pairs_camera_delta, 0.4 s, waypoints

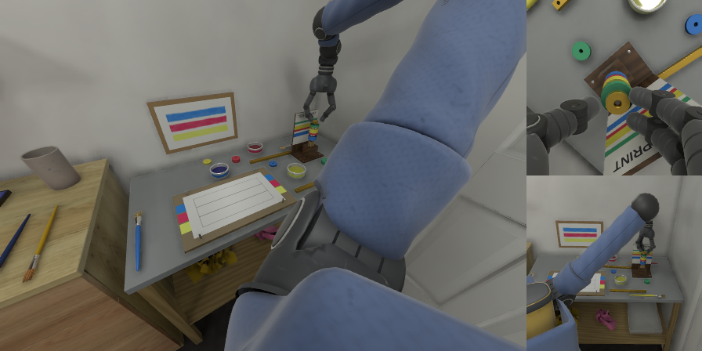R 255 -277 831, 0 80 60, -97 -15 19, 29, tips 0 -26 177, 15 25 178, -15 25 178. Base. Head -63 37. Camera 504, 0 -79 -61

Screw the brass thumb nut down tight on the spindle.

position x=-1 y=-2 z=+3 rotation rx=+0.7 ry=-39.7 rz=-29.8 grip=+1 thumb thumb_x=+0 thumb_y=+1 thumb_z=+0 index index_x=+0 index_y=+0 index_z=+0 middle middle_x=+0 middle_y=+0 middle_z=+0 | base forward=+0 left=+0 turn_left=+0.0
